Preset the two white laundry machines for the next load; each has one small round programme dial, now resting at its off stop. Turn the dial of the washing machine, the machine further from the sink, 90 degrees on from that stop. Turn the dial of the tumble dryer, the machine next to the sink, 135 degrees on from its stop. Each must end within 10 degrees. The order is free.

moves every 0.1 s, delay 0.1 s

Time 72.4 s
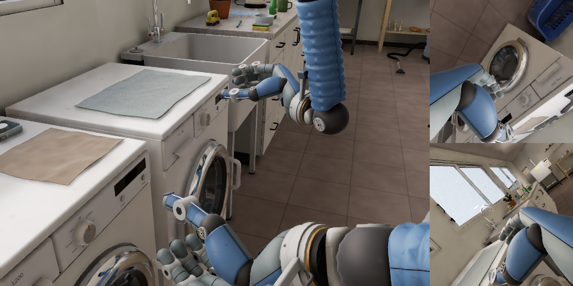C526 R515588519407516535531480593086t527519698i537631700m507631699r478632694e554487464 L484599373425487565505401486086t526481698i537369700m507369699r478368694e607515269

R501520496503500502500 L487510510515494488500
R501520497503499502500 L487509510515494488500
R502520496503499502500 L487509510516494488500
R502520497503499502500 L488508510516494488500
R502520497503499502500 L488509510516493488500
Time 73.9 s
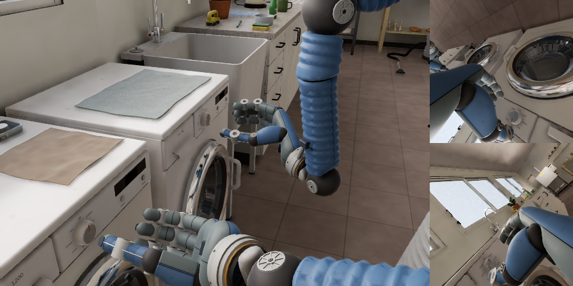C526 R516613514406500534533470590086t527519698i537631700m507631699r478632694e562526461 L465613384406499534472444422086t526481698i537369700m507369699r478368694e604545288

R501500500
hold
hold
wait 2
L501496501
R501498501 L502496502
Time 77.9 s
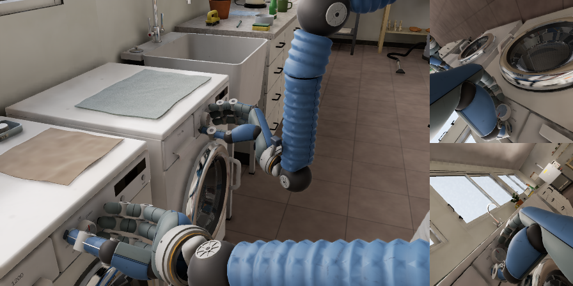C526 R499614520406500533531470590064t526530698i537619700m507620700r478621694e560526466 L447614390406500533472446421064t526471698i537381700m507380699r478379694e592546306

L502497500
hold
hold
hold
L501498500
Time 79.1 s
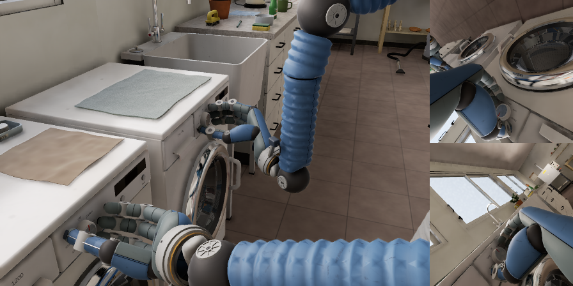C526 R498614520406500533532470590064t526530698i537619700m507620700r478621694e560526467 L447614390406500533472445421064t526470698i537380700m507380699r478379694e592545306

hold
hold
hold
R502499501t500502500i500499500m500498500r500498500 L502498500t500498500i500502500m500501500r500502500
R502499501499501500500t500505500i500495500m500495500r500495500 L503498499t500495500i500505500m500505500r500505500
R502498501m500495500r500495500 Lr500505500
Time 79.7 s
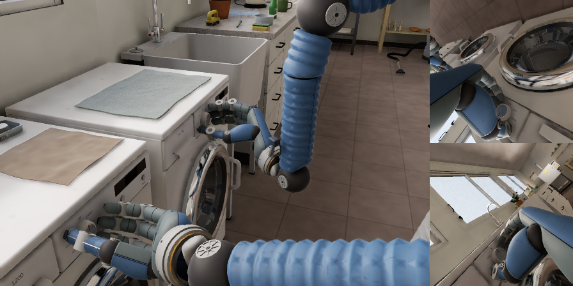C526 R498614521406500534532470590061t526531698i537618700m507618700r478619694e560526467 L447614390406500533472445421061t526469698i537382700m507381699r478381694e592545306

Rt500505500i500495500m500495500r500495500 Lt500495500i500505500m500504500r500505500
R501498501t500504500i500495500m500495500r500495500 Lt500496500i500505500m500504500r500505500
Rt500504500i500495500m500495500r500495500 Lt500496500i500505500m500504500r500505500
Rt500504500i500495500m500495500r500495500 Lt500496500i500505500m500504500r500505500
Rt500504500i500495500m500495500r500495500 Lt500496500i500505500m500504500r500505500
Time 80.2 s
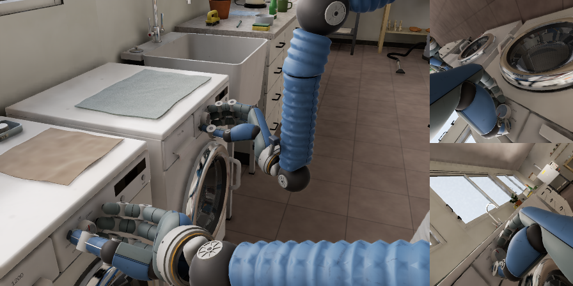C526 R499614521406500534533470590047t526538698i537610700m507610700r478611694e560526467 L447614390406500533472445421047t526462698i537390700m507388699r478389694e592545305

Rt500505500i500495500m500495500r500495500 Lt500496500i500505500m500504500r500505500
Rt500499500i500495500m500495500r500495500 Lt500496500i500505500m500504500r500505500
Ri500495500m500495500r500495500 Lt500495500i500505500m500504500r500505500
Ri500495500m500495500r500495500 Lt500495500i500501500m500504500r500505500
Ri500495500m500495500r500495500 Lt500500499m500504500r500505500
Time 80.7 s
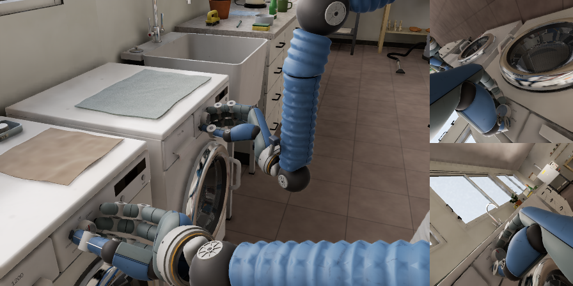C526 R499614521406500534533470590039t526537698i537602700m507602700r478603694e560526467 L447614390406500533472445421036t527457698i537395700m507394699r478397694e592545305

Ri500495500m500495500r500495500 Lt500501500m500504501r500505500
Ri501500500m500495500r500495500 Lm500504501r500505500
Ri500501500m500495500r500495500 Lm500505500r500505500
Rm500495500r500495500 Lt500493499i500504499m500502499r500501500
Rt501514497i500492498m500497498r500496500 Lt501483496i500509498m500504498
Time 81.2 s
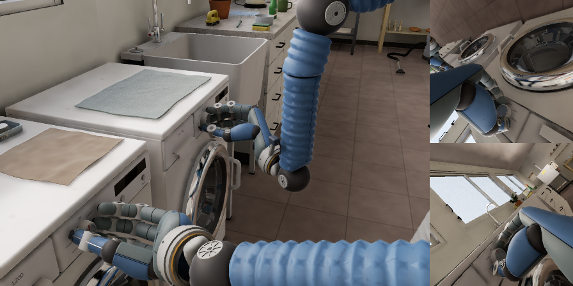C526 R499614521406500534533470590036t526537698i537601700m507596700r478596694e560526467 L447614390406500533472445421035t526458698i537395700m507399700r478404694e592546305

Rt502525495i500486496m500495497 Lt502475494i500513497m500506497
Rt503535490i500481494m500492495 Lt502477494
Rt502528493i499485495m500492496 L501497500t502477494i500514496m500508497r500501500
Rt502525494i499486496m500493497 Li499515496
Rt502527493i499483495m501492497 L501498500
Ri499484495 Lt502474493i499517495m501508497
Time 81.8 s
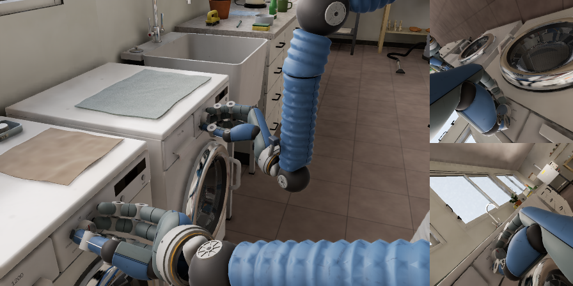C526 R499614521406500534533470590031t526541698i537599700m507597699r478593694e560526467 L447614390406500533472445421031t527455698i537396700m507399699r478403694e592545305

Rt502523495i499486496m501493498 Lt502478494i500515496m501507498
Rt502526493i499484495m500492497
R501498500498500501500t502527493 L501498500498500501500
R501498500494500503500t502523495i500486496m501493497 L501498499495500502500t502474493i499517495m500508497
R501499501485500506500 L501498499490500504500t502471491i499518494m500509496
R501499501475500509500m501493497 L501498500483500506500t501477494i499515496m501507498
R501499501467499511500 L501498500478500508500t501475492i499517495m501507497
R501500501464500512500t506527493i499486495m500492496 L501498501476500508500t501476493i499516495
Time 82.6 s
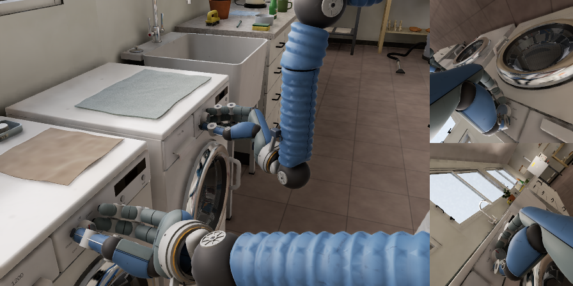C526 R499614521406499534534494594031t523541698i538598700m507597700r478593694e556517470 L447614390406500533476433430031t527454698i537396700m507400700r478403694e590539303

R501500501463500513500t507531491i498483494m500490495 L501497501476500508500t501471491i499519494m501509496
R501499501464500512500t506533491i498482494 L501497501476501508500t502468490i499520494
R501499501464500512500m501490496 L501497501476501507500
R501499501464500512500 L501496501476500507500e468446534
R501499501460500514500 L501496501474500508500t501468490e469450543
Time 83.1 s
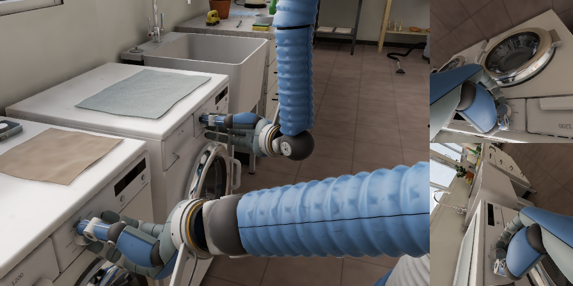C526 R499615521406499534529548583031t525541698i537599700m506596699r478593694e551500479 L447614390406498534487410458030t527455698i537397700m507400699r478403694e580522305

R501499501456499515500 L501497502470500509500e471456553
R501499500453499516500 L501497501468500510500
R501499500452499517500 L501497502467499510500
R501499500453499517500e511485587 L501497501469498510500
R501499500455499516500e516494583 L501497501470498510500
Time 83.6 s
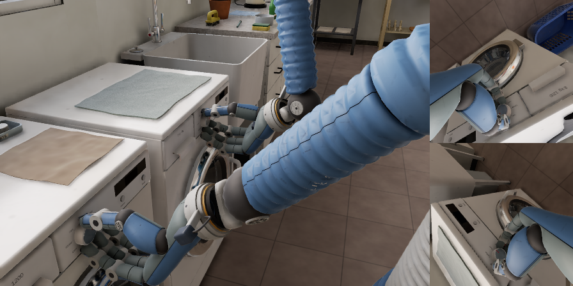C526 R498615521406500535510595529031t525541698i537599700m507597699r478593694e550482506 L447614390406499535503400504030t527454698i537396700m507399699r478403694e568501327

R501499500463498513500t507532491e521505580 L501497501475498508500
R501499500472498510500e527516581 L501497501481499506500
R502499500479498508500e533528580 L501497501486499505500
R502499500482499508500 L501497501488499504500
R501499500485498507500e537532563 L502497501490499504500
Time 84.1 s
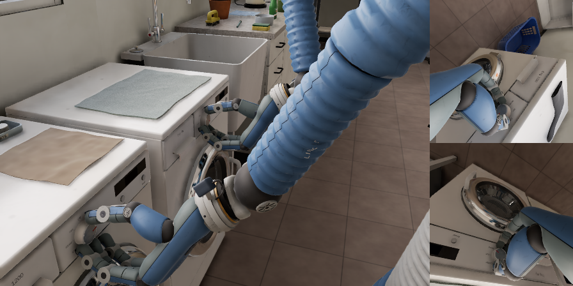C526 R498615520406501535489595469031t526541698i537599700m507597699r478593694e564487551 L447614390406500534516411543030t524454697i537396700m507398700r478403694e565497352

R501499501488498505500e533527549 L502498501492499503500
R502498501493498503500
hold
R501499501 L501498500
Rt504529492i500482494m500492497
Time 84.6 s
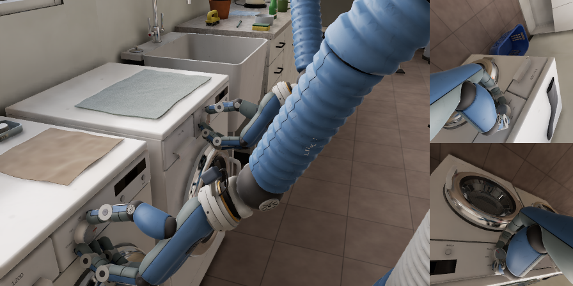C526 R498615520406501535484588455031t527541698i537599700m507596699r478593694e573494564 L447614390406500534518416552030t526453698i537396700m507398700r478403694e565498356

Rt504523494i500486495m500493497
Rt502517496i500489497m500495498e501504501 Lt503478494i500515496m500508498
R502499501t501505499i499497499m501499499e503507503 Lt501494499i500504499m500502499
R503499501t500499500i499501500m501501500r500501500e505509505 L502498500t500501500i500499500m500499500r500499500
Rt500498500i499502500m500502500r500503500e506510506 Lt500502500i499498500m500498500r500497500
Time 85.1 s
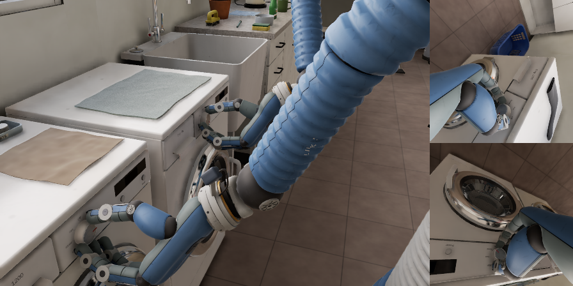C526 R498615520406500534484588456032t527541698i537600700m507597699r478593694e574494566 L447614390406500533518416551031t526454698i537395700m507398700r478403694e565498356

Rt500497500i500503500m500503500r500504500e506510506 L502498499t500503500i499497500m500497500r500496500
R504499500t500496500i500504500m500505500r500506500e506510506 L503498499t500504500i500497500m500495500r500494500
R505498498t500490500i500514500m501511499r500512499e506509506 L505498498t500512500i500488499m501489499r500481500
R507497497t500484500i500521500m500525500r500520500e506510505 L507498497t500518500i500481499m501481499
R510498496t500488500m500519500e508512507 L511499495i500486500m500484500r500485500
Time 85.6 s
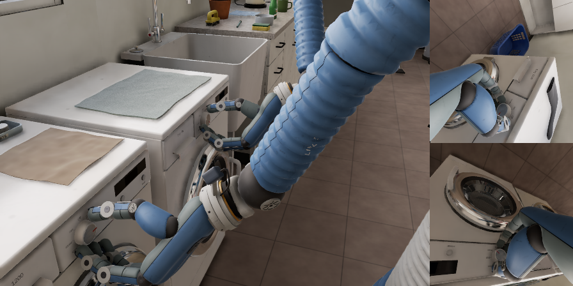C526 R500615520406500534484588456050t526533698i536611700m507607699r478603693e578498570 L448613390406500534518416552050t526463698i537386700m507389699r478390694e565497356

R518499493t500495500m500513500r500516501e511517509 L518499493i500494500r500489500
R525498490r500511500e514521511 L525499490t501503500
R533498488e517525512 L532499488
R536498487t500501500e514524508 L536499487
R535498488e508518503 L534498488
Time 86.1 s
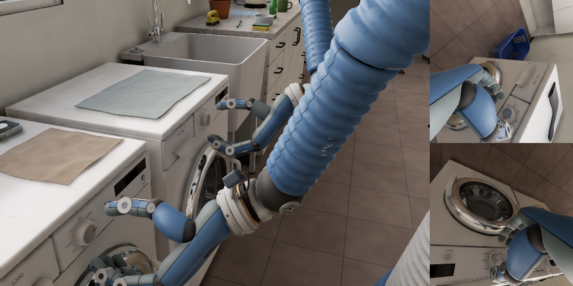C526 R510615516406501534485589456074t526525698i536624700m507624699r478625694e585507576 L459614386406501533518416552074t526475698i537376700m507376700r478375694e565492351

R530499489e502513498 L530499489
R521499492 L521500492
R513499494 L514499495
R507499497
hold
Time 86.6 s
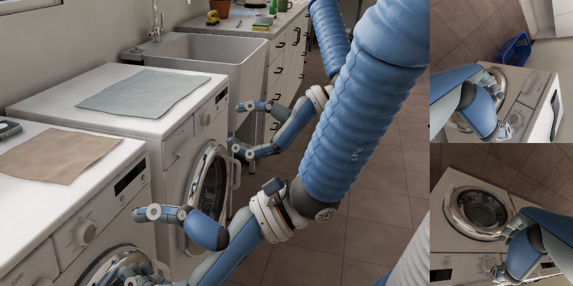C526 R520615513406500534484588456073t526525698i536624700m507624699r478625694e586510576 L469613382406501534518416552074t526475698i537376700m507376700r478375694e565490348

hold
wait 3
R501497499
R501497498
hold
hold
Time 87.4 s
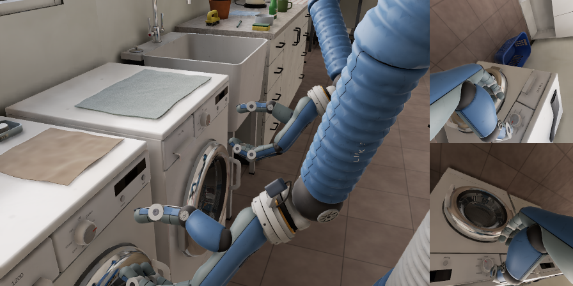C526 R521615512406500534484588456073t526525698i536624700m507624699r478625694e585511576 L469613382406500534518416551074t526475698i537376700m507376700r478375694e565491348

hold
hold
hold
hold
hold
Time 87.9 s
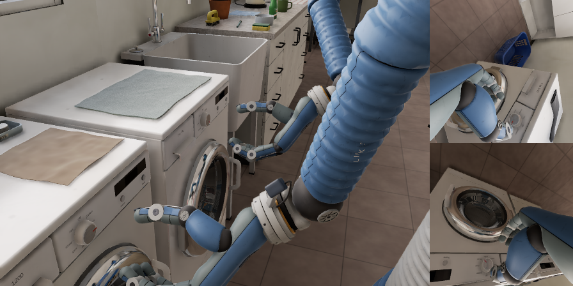C526 R521615512406500534484588456073t526525698i536625700m507624699r478625694e585511575 L469613382406500534518416551074t526475698i537376700m507376700r478375694e565491348

hold
hold
hold
hold
hold
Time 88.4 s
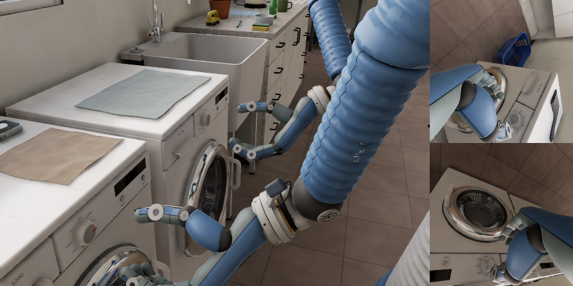C526 R521615512406500534484588456073t526525698i536625700m507624699r478625694e585511575 L469613382406500534518416551074t526475698i537376700m507376700r478375694e565491348

done
